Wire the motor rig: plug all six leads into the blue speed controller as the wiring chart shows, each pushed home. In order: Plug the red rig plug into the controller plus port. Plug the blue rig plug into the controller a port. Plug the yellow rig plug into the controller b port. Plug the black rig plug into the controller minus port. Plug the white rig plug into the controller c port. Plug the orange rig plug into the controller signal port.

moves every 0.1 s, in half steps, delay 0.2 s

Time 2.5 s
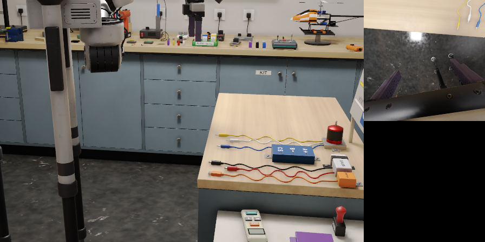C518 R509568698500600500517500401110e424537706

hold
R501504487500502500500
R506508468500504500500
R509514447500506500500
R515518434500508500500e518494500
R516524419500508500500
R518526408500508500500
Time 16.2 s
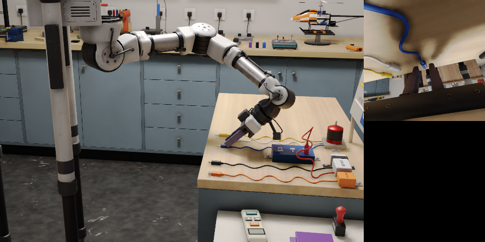C518 R534641621431571514480500402022e515563669

hold
hold
R500504500500500500478
hold
hold
hold
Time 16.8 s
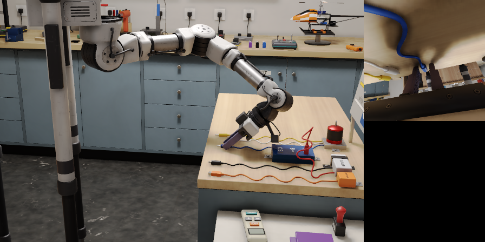C518 R533643621430570513481500402022e515564670

hold
hold
hold
hold
R504486501499500484500
R512468499495500466500e472442534
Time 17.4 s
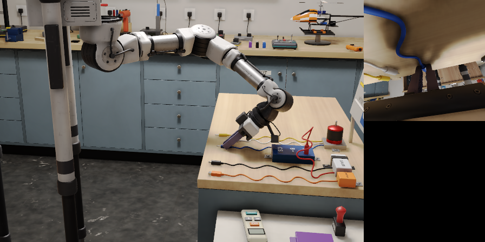C518 R533643621430570513481499402010e515564670

R527448494492500451500
R542442487491498445500
R563442481490498441500
R581448477490498441500e470446521
R595456474490498441500e478456511
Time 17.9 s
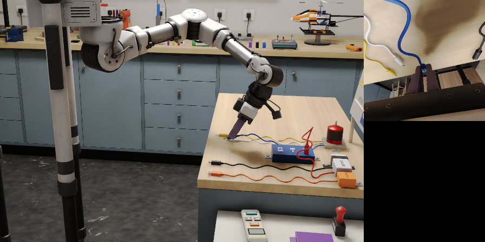C518 R541631619464593508482501402010e506549678

R603464472490498441500e485468505
R608474471489500439500e491482504
R612480470489500439500e496490501
R610490471487500439500e500502500
R607502474489498439500e502510502
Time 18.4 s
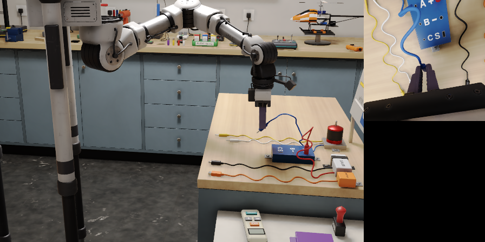C518 R567623612515599499484502401010e503541680

R597514478489498437500
R586520480489498439500
R569526486491500447500
R551528489493500457500
R527522494495500475500
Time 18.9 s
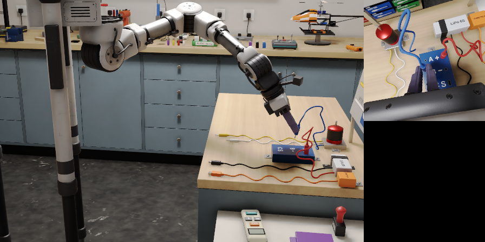C518 R590625607561579492486500401010e505549680

hold
hold
hold
hold
hold
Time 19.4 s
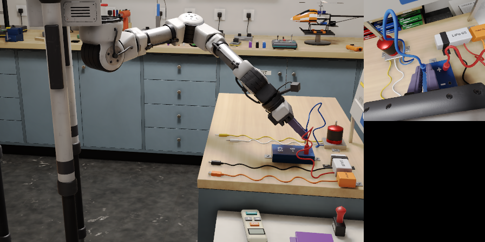C518 R594628606569571490486500401010e505555682

R500502500
R500502500e502496498
Re502496498
hold
hold
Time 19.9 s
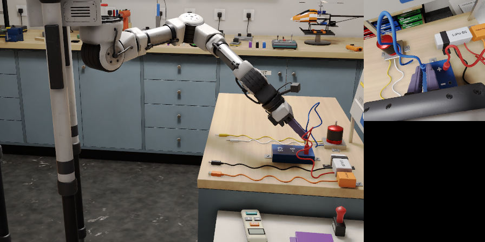C518 R594628606569571490486500401010e505555682

hold
hold
R500508502
R500514502
R500516502
R500514502
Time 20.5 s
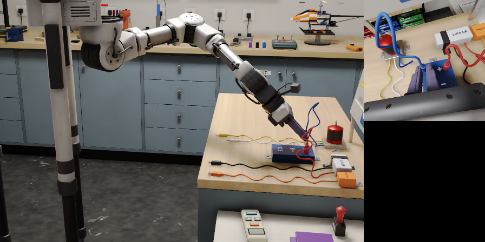C518 R594630606569571490486500401010e505556682

R500516500
R500516500
hold
hold
R500506500500498500500
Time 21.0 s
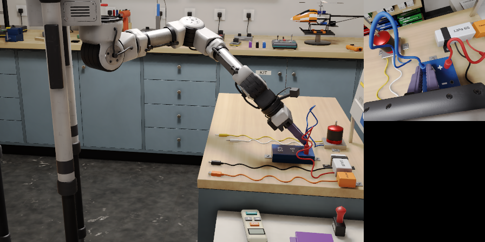C518 R594632606570571490486500401010e505559682

hold
hold
hold
hold
R502518500e505506495
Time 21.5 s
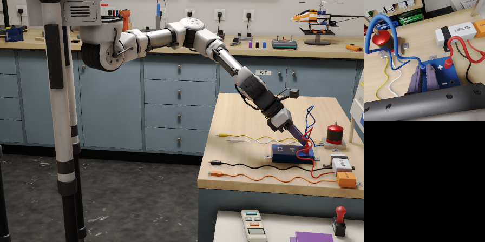C518 R594633606570571490487500401010e506560682

R502532500e505512495
R502532502e504514497
R502526502
R500512502
R500502502
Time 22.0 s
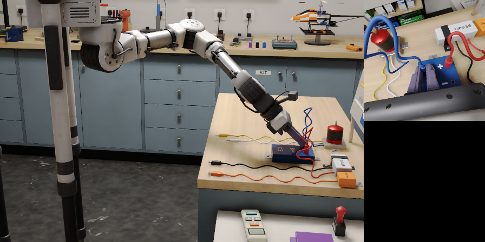C518 R594635606571570490486500401010e506561682

R500500500501500504500
hold
hold
hold
R500500502
R500498502
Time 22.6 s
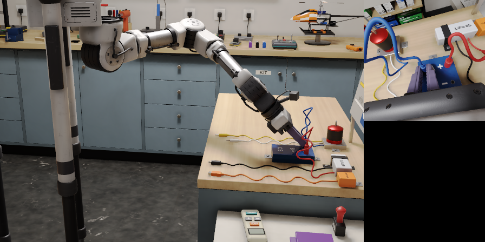C518 R594635606570571490486500401010e506560681

hold
hold
R500498502500500500511
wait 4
R500500498
R490496500502500508500
R470488504503500524500
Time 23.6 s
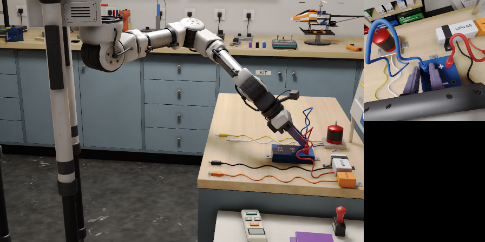C518 R594634607570571490486500401021e506560682

R449478511506498540500
R432472518507498552500e491418488
R420472529506498558500e485430495
R411474543507498562500
R404480557507498564500
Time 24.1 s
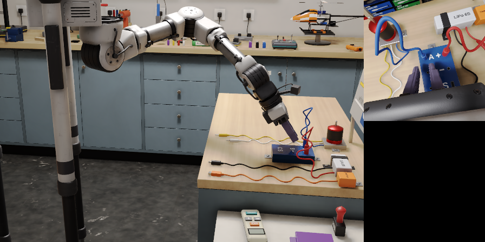C518 R583630609547588494487500401021e504544680

R402488568507498564500
R405496575505498564500e482502520
R409504580505498564500e485506517
R416510585507498564500e494516511
R422518586509498563500e503524505
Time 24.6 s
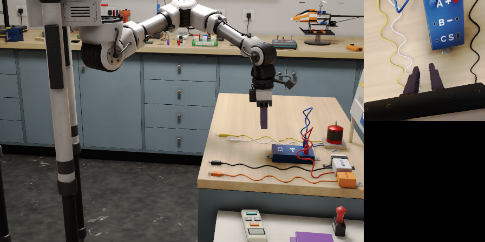C518 R562626623501600499489499401021e499541684

R432524577507498562500
R443530569507498562500
R457536556508498558500
R471540539507498552500
R482532522505498536500
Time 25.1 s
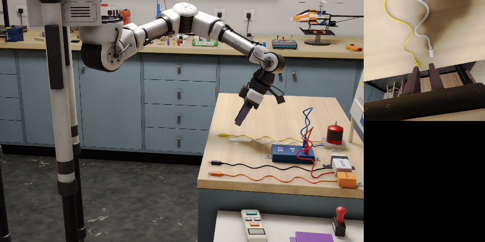C518 R542632644446584504491499400021e502552684

R492518510504500518500
hold
hold
hold
R486512501500498500500e493498508
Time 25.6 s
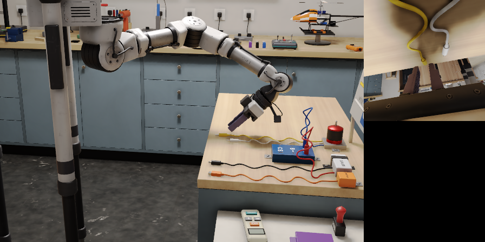C518 R539637648429571506492500400021e507558680

R470524502e487500515
R468528503e485506517
R478524503e488506513
R490518500
R496514501
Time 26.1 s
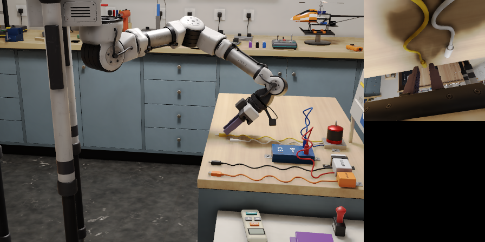C518 R534641648429571505493500400021e504559683

R500508500
hold
hold
R500504500500498500478
hold
hold
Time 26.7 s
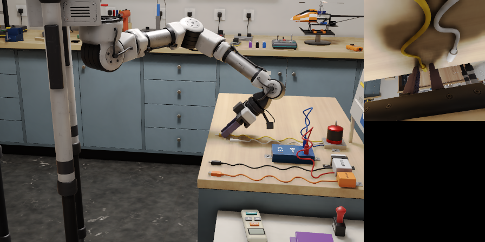C518 R533643648429570505493500400021e504560683

hold
hold
hold
hold
hold
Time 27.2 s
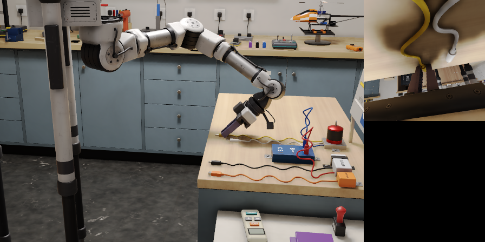C518 R533643648429570504494500400010e504560683

R504484499499502484500
R509466492497502466500
R520446479496502450500e450426535
R533442464494502444500e452426526
R553444448494502442500e461436516
R564450436492502440500e473448506
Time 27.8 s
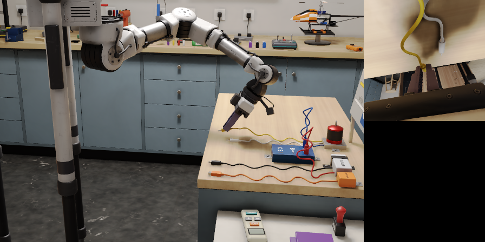C518 R536635646449586504492500400010e498552688

R575458427492502440500e485464499
R580464424493504438500e495496503
R586472421493502438500e504512501
R590480422491502438500e514508491
R593492425493502438500
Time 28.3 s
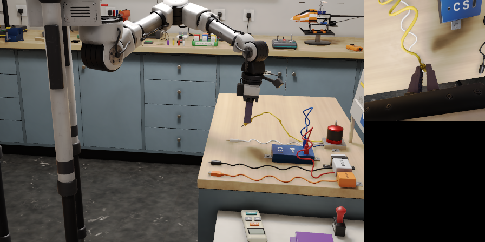C518 R554624629499600499489499401010e493541689

R592500430493502438500
R585512439493502438500
R578520451494504440500
R562526466493504446500
R548528478495502456500e513566503
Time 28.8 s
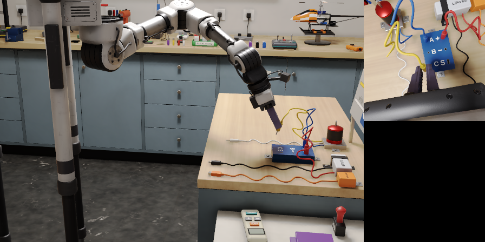C518 R576624611549587493488500401010e498544686

R527522490496500472500
hold
hold
hold
R502502502
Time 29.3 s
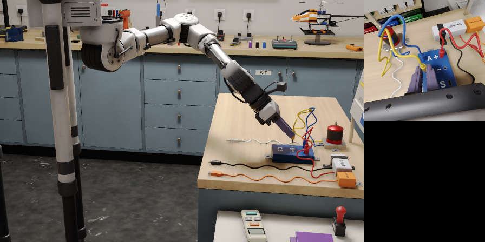C518 R584628607570571490486500401010e501556687

R502506502
R502512502
R500516502
R500516502
R500516502
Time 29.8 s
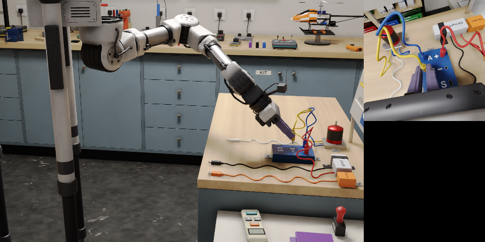C518 R585629608570571490486500401010e501557686

R500516500
R500516500
hold
hold
hold
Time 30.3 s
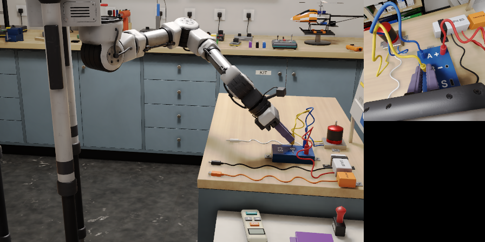C518 R584632608570571490486500401010e501560687

R502518502e505506495
R502532502
R502532502
R502524502
R502510502
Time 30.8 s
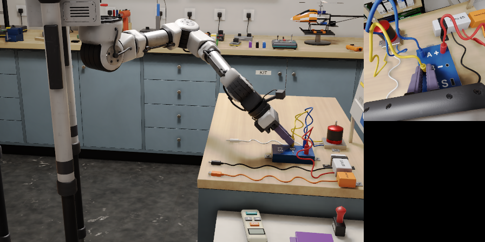C518 R584634608571569490486500401010e501562687

R502502502
R502500502
hold
hold
R502500502500500500513
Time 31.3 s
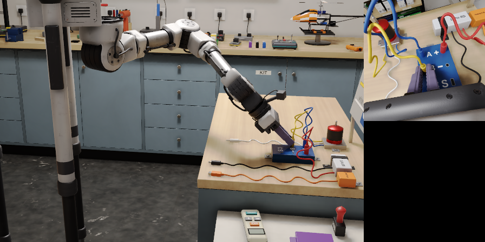C518 R584634608570571490486500401010e501561687

hold
hold
hold
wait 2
R490496500502500508500
R474488503505500523500
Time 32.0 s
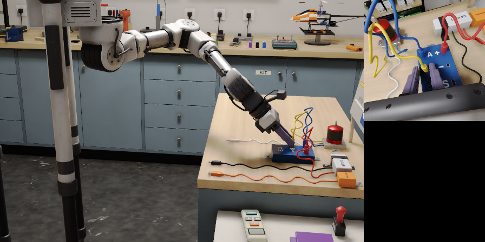C518 R585634608570571490486500401023e501561687

R454480504508502539500e504418481
R437474503511502551500e504408473
R424472498512502559500e506422470
R412474488511502561500e510448469
R403478475511504563500e518470468
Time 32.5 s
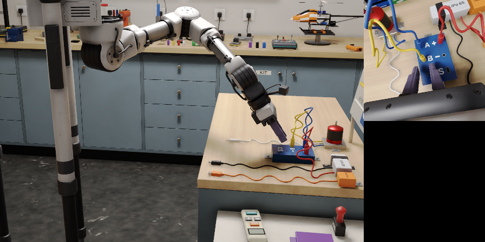C518 R577631609552585493485501401023e502548683

R399484468511502563500e527488462
R399494458511502563500e537504453
R402502451511502563500e546518445
R407510448511504563500e552534438
R413518447511504563500e555548431
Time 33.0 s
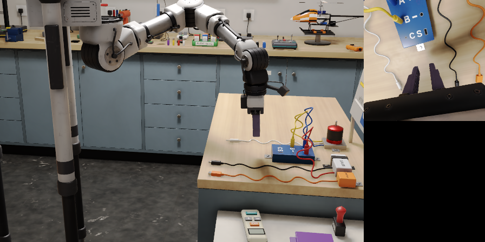C518 R551626601497600503482502402023e509542672

R426526448511502561500e554558425
R439532453513502561500
R453536463512502557500
R468538476508502549500
R485530487505502534500
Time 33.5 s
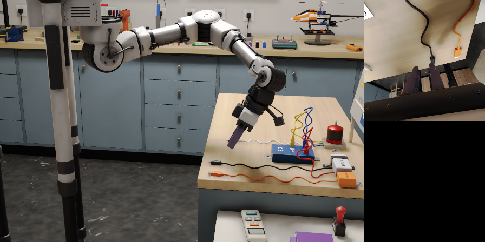C518 R532632589446583513479501402023e522557654

R495516495
R498504498501500504500
hold
hold
R488514502500502500500
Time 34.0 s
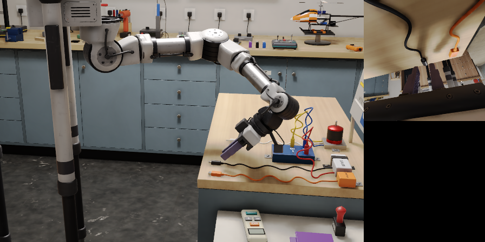C518 R529637586431571516478500403023e524565648

R476526503500504500500
R472530504500504500500e501506506
R480522504
R490516502
R496512501
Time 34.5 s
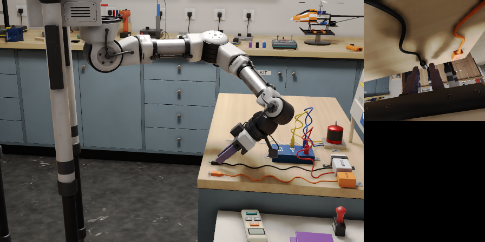C518 R525641587431570517476500403023e524566649

R500508500
hold
R500504500502500498477
hold
hold
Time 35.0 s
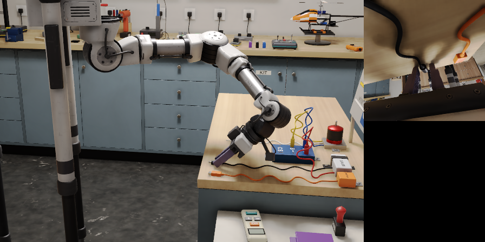C518 R524643587431570517476499403023e524567650

hold
hold
hold
hold
hold
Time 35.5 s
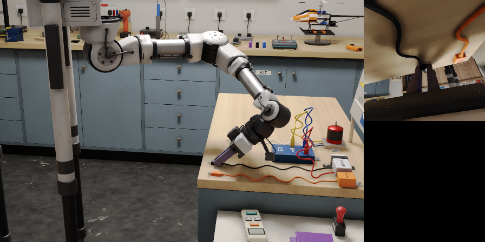C518 R524643587432571517476500403012e524567649

R503486505497500484500
R509468506495498468500
R526450507490498453500
R542444506489498445500e469414549
R561444510488496441500e463412549
R576448513488496441500e460422545
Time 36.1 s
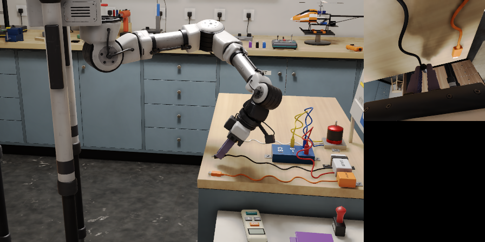C518 R528635588455588512477501403012e519554658

R591456516488496441500e462438541
R602464518487498439500e465456538
R608472516487498439500e472494543
R610482516487496439500e478510539
R607494514487496439500
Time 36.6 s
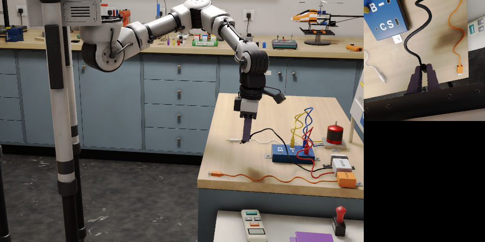C518 R549625592500600502481502402012e512540667

R604502511489496439500
R596514509489496439500
R585522505489496439500
R566528503489498447500
R547528498491500457500
